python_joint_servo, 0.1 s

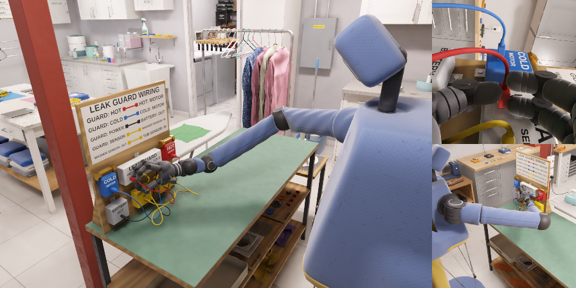R joints 76 35 -105 93 25 15 75, 888 130 213, 31 95 10, -8 -8 99, 4, tips 0 -14 159, 15 11 158, -15 14 161. Torso joints 691. Base. Camera -22 801 843, 54 -74 -40, -81 -58 -2
arm.servo_j([1.333, 0.607, -1.831, 1.628, 0.429, 0.263, 1.315])
arm.gripper.move(0.004)
arm.move_thumb(0.000, -0.014, 0.159)
arm.move_index(0.015, 0.011, 0.158)
arm.move_middle(-0.015, 0.014, 0.161)
torso.move(0.691)
base.move(0.000, 0.000, 0.000)

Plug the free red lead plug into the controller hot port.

arm.servo_j([1.339, 0.607, -1.834, 1.623, 0.421, 0.278, 1.318])
arm.gripper.move(0.028)
arm.move_thumb(0.000, -0.028, 0.159)
arm.move_index(0.015, 0.025, 0.161)
arm.move_middle(-0.015, 0.026, 0.160)
